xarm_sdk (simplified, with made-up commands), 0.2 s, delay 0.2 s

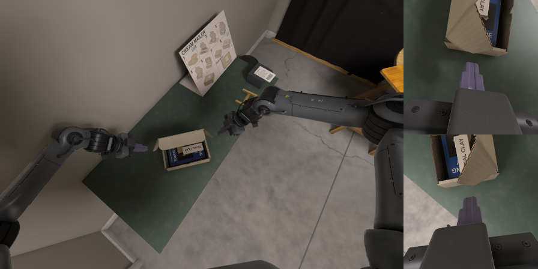R 497 -140 172, -2 50 -86, 100 9 2, 0. L 473 225 161, 5 -55 -83, -100 -8 0, 0. Base. Head -8 68. Camera 216 -8 884, 37 -5 -93, -14 -99 0
right.set_servo_cartesian([496.6, -139.7, 171.6, 178.4, -30.2, 95.9])
right.set_gripper_position(0)
left.set_servo_cartesian([472.9, 224.8, 161.2, -179.8, -33.5, -85.3])
left.set_gripper_position(0)
base.move(0.0, 0.0, 0.0)
head.move(-8.0, 68.0)

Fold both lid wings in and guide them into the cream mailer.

right.set_servo_cartesian([504.7, -142.3, 159.3, 180.0, -33.1, 95.1])
right.set_gripper_position(3)
left.set_servo_cartesian([473.0, 224.9, 161.1, -179.8, -33.5, -85.3])
left.set_gripper_position(3)
